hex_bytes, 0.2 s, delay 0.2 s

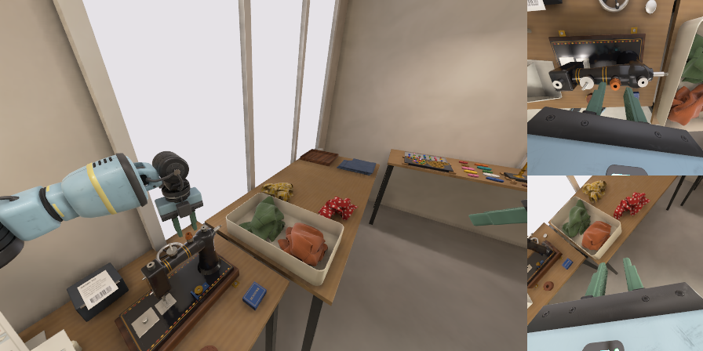R 415 216 254, -16 73 66, 97 1 23, 30. L -235 389 407, 0 100 0, 78 0 63, 33. Base. Camera 1465, 0 45 89, 100 0 0

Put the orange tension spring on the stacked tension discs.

800800800800800800BB180480384E800800800B3B800800800
